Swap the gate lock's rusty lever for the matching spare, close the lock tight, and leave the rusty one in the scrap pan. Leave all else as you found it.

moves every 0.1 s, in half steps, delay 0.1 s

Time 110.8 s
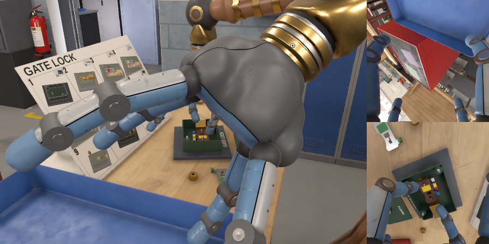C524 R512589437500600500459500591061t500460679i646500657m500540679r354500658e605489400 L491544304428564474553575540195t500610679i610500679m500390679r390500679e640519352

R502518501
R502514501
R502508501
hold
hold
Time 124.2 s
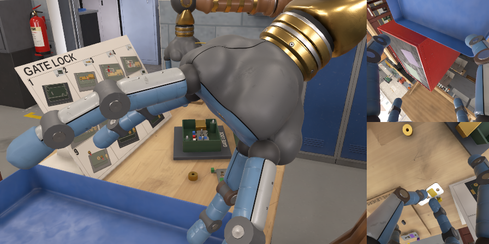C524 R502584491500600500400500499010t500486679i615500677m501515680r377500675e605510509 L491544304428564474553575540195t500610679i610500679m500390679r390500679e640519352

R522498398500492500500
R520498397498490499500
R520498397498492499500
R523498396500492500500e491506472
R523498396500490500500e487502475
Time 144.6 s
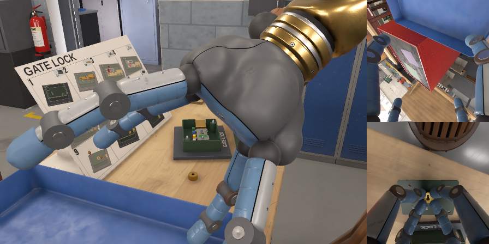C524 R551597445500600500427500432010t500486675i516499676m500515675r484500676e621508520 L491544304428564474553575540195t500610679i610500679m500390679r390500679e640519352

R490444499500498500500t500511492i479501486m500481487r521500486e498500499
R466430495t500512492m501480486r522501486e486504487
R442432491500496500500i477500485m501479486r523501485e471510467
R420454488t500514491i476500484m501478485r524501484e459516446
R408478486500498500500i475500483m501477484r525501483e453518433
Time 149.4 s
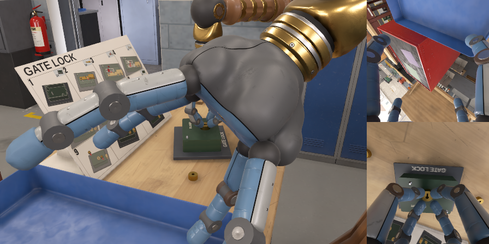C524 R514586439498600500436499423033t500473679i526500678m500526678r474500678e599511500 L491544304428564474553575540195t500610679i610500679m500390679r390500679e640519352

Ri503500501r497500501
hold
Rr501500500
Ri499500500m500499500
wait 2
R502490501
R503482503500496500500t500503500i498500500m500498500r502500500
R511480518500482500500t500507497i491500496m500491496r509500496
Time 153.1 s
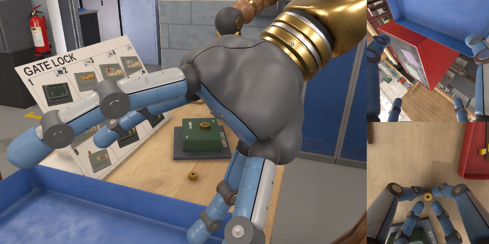C524 R533599479500600500550499414032t500474679i525500679m500525679r475500679e605489544 L491544304428564474553575540195t500610679i610500679m500390679r390500679e640519352

R503506499
hold
Rt500503500i497500500m500497500r503500500
Rt500505500i495500500m500495500r505500500
Rt500505500i495500500m500495500r505500500
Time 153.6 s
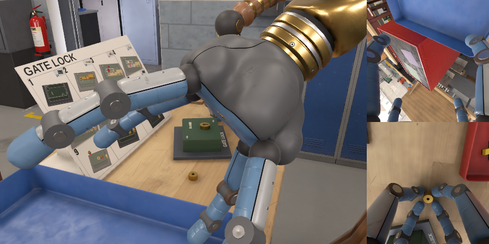C524 R533600479500600500550500413026t500477679i523500679m500523679r477500679e605489543 L491544304428564474553575540195t500610679i610500679m500390679r390500679e640519352

Rt500501499i499500499m500499499r501500499
Rt500504498i494500497m500494497r506500497
Rt500507497i490500495m500490495r510500495
Rt500508497i488500495m500488495r512500495
R503496499
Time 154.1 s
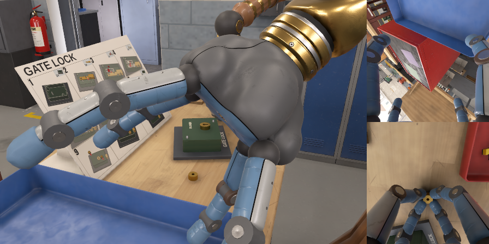C524 R533600479500600500550500413017t500482678i518500678m500518678r482500677e605489543 L491544304428564474553575540195t500610679i610500679m500390679r390500679e640519352

R503490499r509500495
R501478498500498500500e499496502
R500462494500478500500e483480513
R496448486500452500500e458460524
R485444463500428500500e423450516
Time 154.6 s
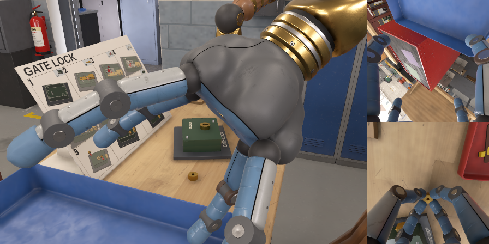C524 R533593478500600500565500424017t500482678i518500678m500518678r482500677e601484547 L491544304428564474552575540195t500610679i610500679m500390679r390500679e640519352

R474450439501414498500e395448498
R466462419501410498500
R461472409500414500500
R465478410500420500500
R471482423498430499500
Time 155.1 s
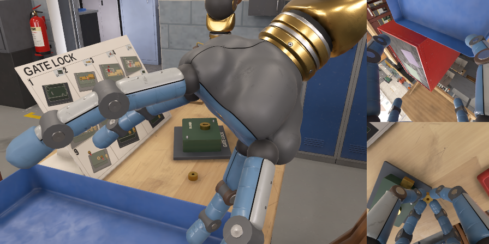C524 R523583457501600501600499496017t500482678i518500678m500518678r482500677e571472539 L491544304428564474553575540195t500610679i610500679m500390679r390500679e640519352

R481494449498446499500
R491508476497464501500
R500510494497482501500
hold
R501498503
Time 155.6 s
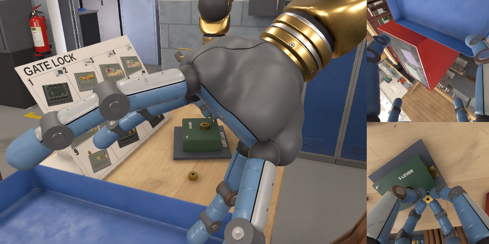C524 R521584449501600500597499526017t500482678i518500678m500518678r482500677e562469533 L491544304428564474553575540195t500610679i610500679m500390679r390500679e640519352

Rm499490495r508499496
R500500500
R500508500
R502516501499500502500
R502516501
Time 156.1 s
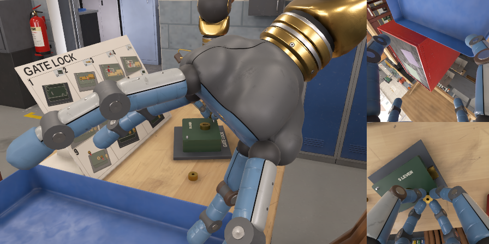C524 R520586450500600500597500526017t500482678i518500678m500518678r482500677e563469533 L491544304428564474553575540195t500610679i610500679m500390679r390500679e640519352

R502510501
R503504499
hold
hold
R500500500500548500500t500507496i489501494m500487493r512499494
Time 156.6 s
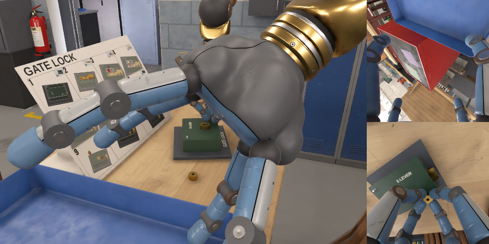C524 R520587450500600500597500526017t500482678i518500678m499519678r481500678e563470532 L491544304428564474553575540195t500610679i610500679m500390679r390500679e640519352

R500500500500596500500i488501493m501486492
R502500501502612501500m500486492
R503502499502612501500
R501502498500612500500
R500500500500612500500r512499494e572570467
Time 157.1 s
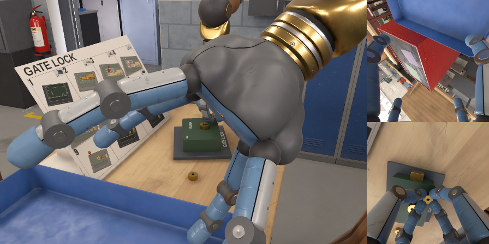C524 R520587450501600500574499433016t500483677i518500677m500518678r482500678e580487530 L491544304428564474553575540195t500610679i610500679m500390679r390500679e640519352

R500500500502612501500
R501502498502612501500
R501502498502614501500
R500502500502614501500
R500502500502612501500
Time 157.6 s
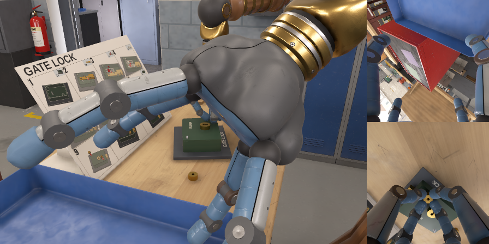C524 R520587450501600499476499403016t500482677i518500678m501518678r483500677e599504517 L491544304428564474553575540195t500610679i610500679m500390679r390500679e640519352

R500502500502612501500
R500502500502612501500i487503493m498487493r510499494
R500500500502612501500
R500502500502612501500
R500502500504612501500
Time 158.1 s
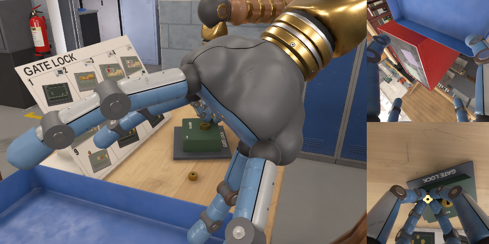C524 R520587450501600499404501474016t500482678i518499677m500517677r482499677e615516494 L491544304428564474553575540195t500610679i610500679m500390679r390500679e640519352

R500500500504610501500
R500502500502608501500e524512430
R502502501502604501500
R502502501502600501500
R502502501501598503500
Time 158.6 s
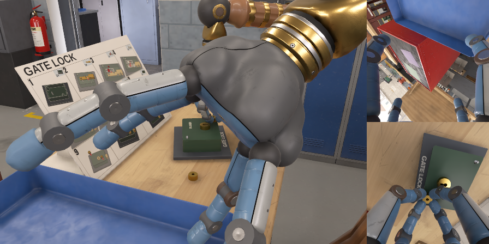C524 R520588450501600499426501568016t500482678i517500677m499517677r481499678e621519476 L491544304428564474553575540195t500610679i610500679m500390679r390500679e640519352

R502502501501598503500t500508496i489503495r512501494
R502502501502598501500
R500502500502596501500
R500502500500594500500
R502502501500592500500
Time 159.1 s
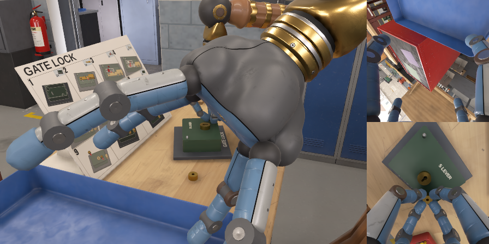C524 R520588449500600500509500600016t500483677i517501677m499518678r481500678e622520473 L491544304428564474553575540195t500610679i610500679m500390679r390500679e640519352

R502502501500592500500
R502502501500572500500
R502502501499534502500
hold
R502502501500502500500
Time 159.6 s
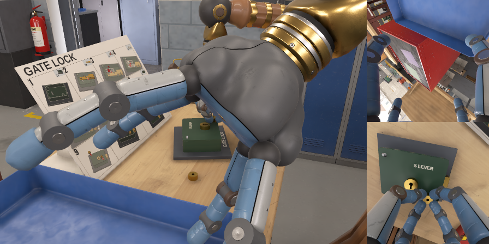C524 R520588450500600499556501583016t500483677i517501678m499518678r481500678e623520472 L491544304428564474553575540195t500610679i610500679m500390679r390500679e640519352

hold
Ri489501494m501486492r513500493
Rt500504498i495501497m501493496r507500497
R502500501t500499500i500500501m500499500r501500500
R502498501i501500500m500501500r499500500
R502496501t500498500i501500500m500501500r498500500
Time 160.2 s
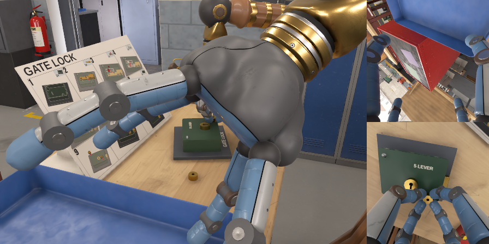C524 R520587450500600500557500582019t500481678i518501678m499520679r480500678e622520472 L491544304428564474553575540195t500610679i610500679m500390679r390500679e640519352

R502496501500478500500t500498499i502500499m500502499r498500499
R502494501500440500500t500497500i502500500m500502500r497500500e494498513
R502494501500414500500t500497500i503500500m500503500r497500500
R502498501500408500500m500502500r498500500
R502498501500408500500t500498501i504500500m500502500
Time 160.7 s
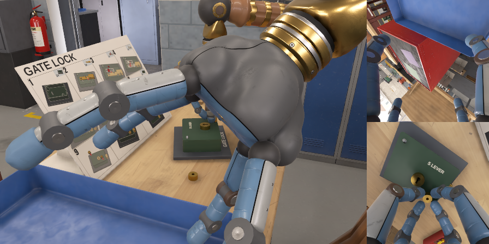C524 R520587449500600500503500600026t500478677i521501678m499523678r476500678e621519473 L491544304428564474553575540195t500610679i610500679m500390679r390500679e640519352

R503498503499406502500t500498501m501502500r499500500e496500511
R504498501499404502500t500498501i503499501r498500501
R503500503500404500500t500498501
R503500499500404500500m500501501
R501498503500402500500
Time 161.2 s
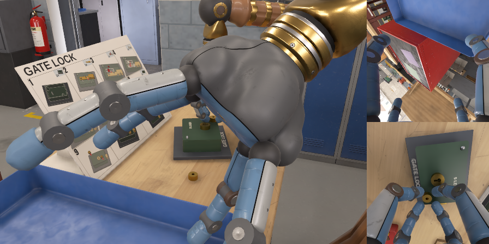C524 R520587450500600500423500563031t500475679i525500679m500525678r475500679e621519476 L491544304428564474553575540195t500610679i610500679m500390679r390500679e640519352

R504498501500398500500i501500500e483496545
R504500501500396500500
R504500501500394500500
R503498503498390499500e457476595
R503498503499390497500
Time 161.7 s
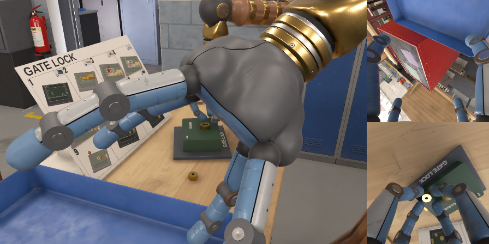C524 R520587449500600500406500467032t500475679i526500679m500526679r475500679e615516493 L491544304428564474553575540195t500610679i610500679m500390679r390500679e640519352

R501498503498390499500
R502498501498388499500
R502498501498388499500
R501498498498390499500
R501496498498390499500
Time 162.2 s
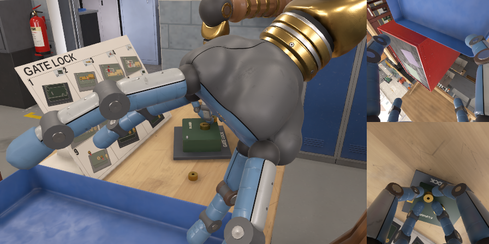C524 R520587450500600501483501401032t500475679i526500679m500525679r475500679e599505517 L491544304428564474553575540195t500610679i610500679m500390679r390500679e640519352

R501496498498388499500
R500496500498388499500
R500496500498390499500
R501498498498390499500
R501500496498390499500
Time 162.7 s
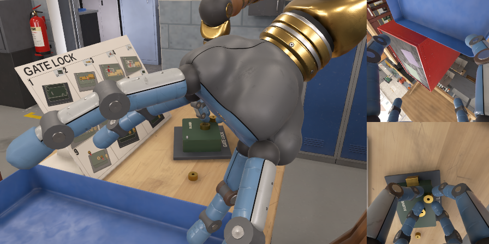C524 R520587450500600501578501438032t500475679i526500679m500525679r475500679e580487530 L491544304428564474553575540195t500610679i610500679m500390679r390500679e640519352

R501502498498388499500m500499500
R501502498498388499500t500501500i499500500r500500501
R501502498498398499500t500503500i498500500m500497500r502500500
R501500498500438500500t500505500i495500500m500494500r505500500
R501500498500478500500t500505500r505500500
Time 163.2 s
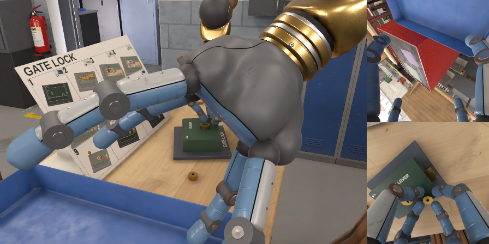C524 R520588450499600501597500524026t500478679i524500679m500523679r477500679e564471532 L491544304428564474553575540195t500610679i610500679m500390679r390500679e640519352

Rt500504500i495500500m500496500r505500500
Rt500502499i497500499m500496498r502500499
Rt500504497i493500496m500491495r507500496
Rt500508495i489500493m500486492r512500493
R500498500i489500493m500486492r512500493
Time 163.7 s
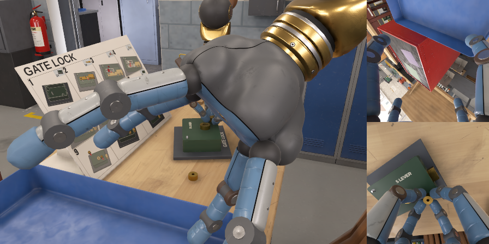C524 R520588450500600500597500526017t500482678i518500677m500519678r481500678e564471532 L491544304428564474553575540195t500610679i610500679m500390679r390500679e640519352

R500496500500508500500i490500494
R500496500500548500500i491500495
R500496500500590500500
R500496500500610500500
R500496500502614501500e570572481
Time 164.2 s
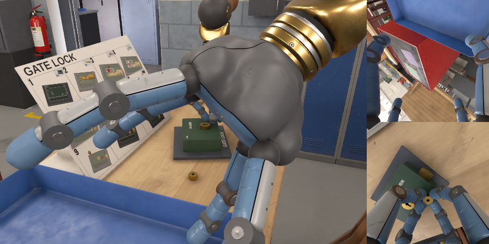C524 R520588450501600500595499470017t500482677i518500677m500519678r482500677e573481531 L491544304428564474553575540195t500610679i610500679m500390679r390500679e640519352

R500496500502612501500
R500496500501612503500
R501498498501612503500m495486492
R501498498502612501500m490486492r511499494
R500496500502612501500m485487493
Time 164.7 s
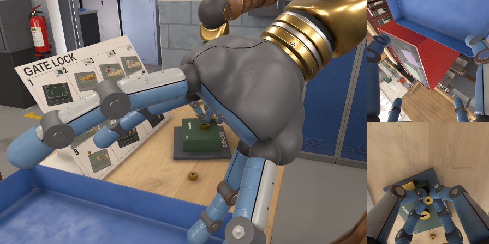C524 R520588450501600500519499402016t500482677i518500677m506517677r482499677e593499522 L491544304428564474553575540195t500610679i610500679m500390679r390500679e640519352

R500496500501612503500
R498496499501610503500
R498496499502610501500m489489494r512502493
R497496501502612501500
R500496500502612501500m496489494
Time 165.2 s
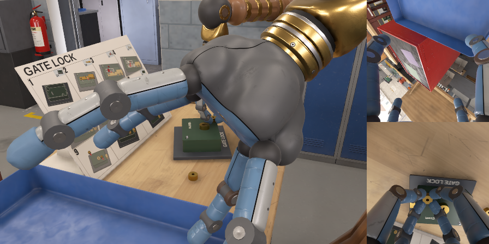C524 R520588449501600499423500436017t500481678i518500677m498517677r482498677e610513502 L491544304428564474553575540195t500610679i610500679m500390679r390500679e640519352

R500496500502612501500t500508495i491499495m498490494r511503494
R500496500504612501500
R500496500504610501500
R502496501502606501500e519510439
R502496501502602501500m498491496
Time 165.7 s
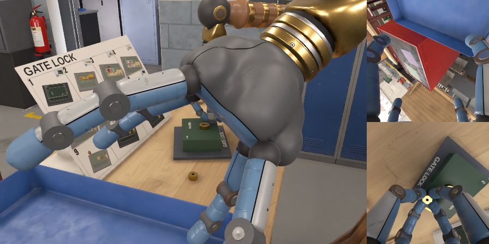C524 R520588450501600499407501536017t500481677i518499677m498517677r482499677e620519479 L491544304428564474553575540195t500610679i610500679m500390679r390500679e640519352

R502496501502598501500
R502496501501596503500
R502496501501596503500
R502496501502596501500
R500496500500594500500i492500496m499490495
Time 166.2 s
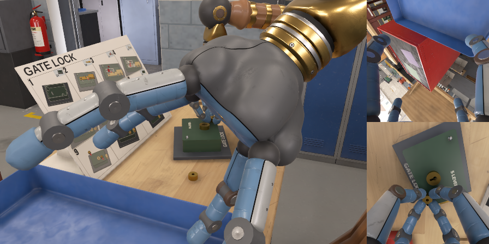C524 R520588450500600500474500597017t500481677i518499677m498517678r481499677e622520473 L491544304428564474553575540195t500610679i610500679m500390679r390500679e640519352

R500496500500592500500
R502496501499592502500
R502496501499592502500
R501496498500572500500
R501496498500534500500m500489494r513501493
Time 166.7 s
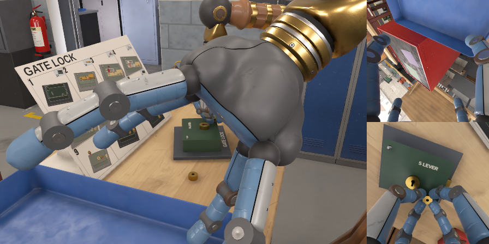C524 R520588450500600500553500585017t500482677i518500677m498518678r481500678e622520472 L491544304428564474553575540195t500610679i610500679m500390679r390500679e640519352

hold
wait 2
Rt500504498i496499498m500494497r506500497
R500494500t500499500i499500500m500499500r500500501
R500492500i501500500m500501500r499500500
R502492501499492502500t500498500i502500500m500501500r499500499
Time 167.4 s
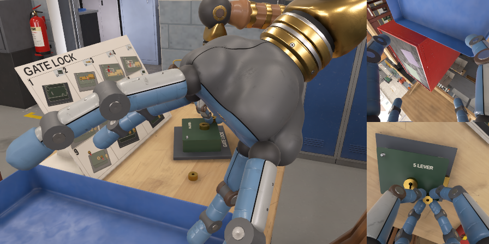C524 R520588450500600500556500583020t500481677i518500677m499520679r479500679e622520472 L491544304428564474553575540195t500610679i610500679m500390679r390500679e640519352

R502492501500460500500t500498500i503500500m500501499r499500499
R502494501500426500500t500497500i503500500m500502499r498500499e493498515
R502496501500410500500
R504498501498406499500t500499500
R504498499498406499500t500498501i502500501m501503501r498500501
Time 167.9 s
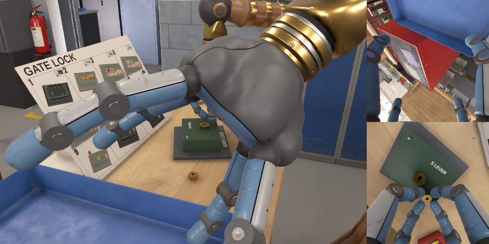C524 R520587449500600500494500600025t500478677i521500677m499522678r477500677e622520473 L491544304428564474553575540195t500610679i610500679m500390679r390500679e640519352

R503498503500406500500t500498501i503500501r498500501
R502500501500404500500t500497501i503500501r498500501e492498518
R502500501500404500500t500498501i503500501m501502500
R503498503500404500500e492498525
R504498499500402500500
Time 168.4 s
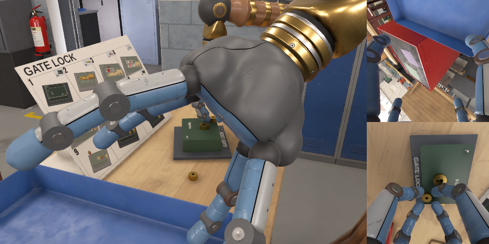C524 R520586449500600500417500556032t500475679i525500678m500525679r475500678e621519476 L491544304428564474553575540195t500610679i610500679m500390679r390500679e640519352

R503500503500400500500r499500500e484496547
R503500503500398500500
R503498503500394500500e467484586
R502498501498390499500
R503498503499390497500
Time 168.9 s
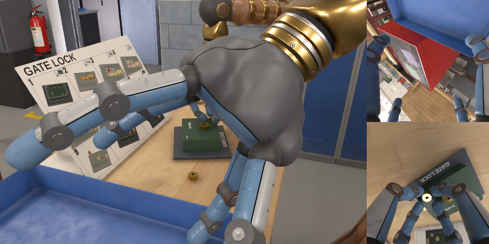C524 R520587450500600501409500459032t500474679i525500678m500526679r474500678e614516494 L491544304428564474553575540195t500610679i610500679m500390679r390500679e640519352

R502498501498390499500
R502498501498388499500
R503498499498388499500
R501496498498390499500
R500496500498390499500
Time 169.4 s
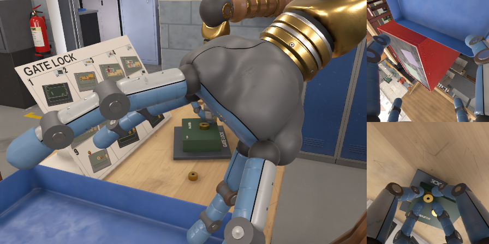C524 R520587450500600501492501400032t500474679i525500678m500526679r474500678e599504517 L491544304428564474553575540195t500610679i610500679m500390679r390500679e640519352

R500496500499388497500
R501496498499388497500
R499496497498390499500
R501498498496390499500
R501500496496388499500
